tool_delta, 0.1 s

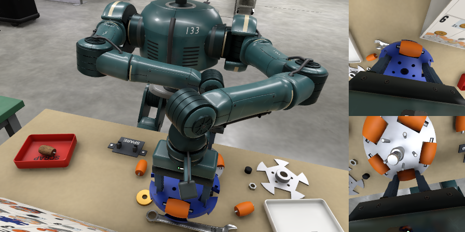R 105 492 508, 0 100 0, -97 0 25, 43. L 34 416 280, 0 100 0, -97 0 25, 82. Base. Camera 1369, 3 61 79, 100 -5 0

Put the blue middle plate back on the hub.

R499500502500500500515 L499500497500499500488 B500500500
